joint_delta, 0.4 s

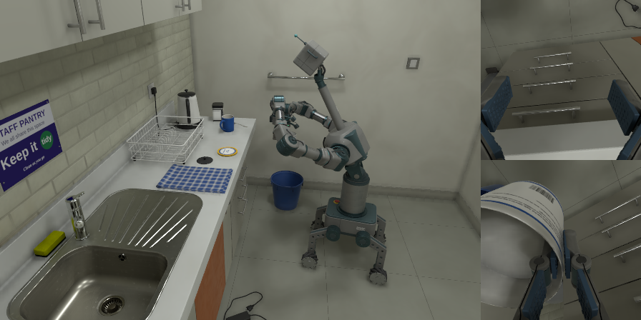R joints 133 24 -76 105 -72 105 -76, 495 -43 820, 0 0 -100, 33 95 0, 5. L joints 147 39 -76 100 120 -115 71, 490 169 932, 0 0 -100, 0 100 0, 96. Torso joints 43. Base. Camera 41 2049 1753, 31 -84 -45, -94 -34 -1

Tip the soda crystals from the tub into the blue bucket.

R499609419528475452521495 L499501500501500501500500 B500500500
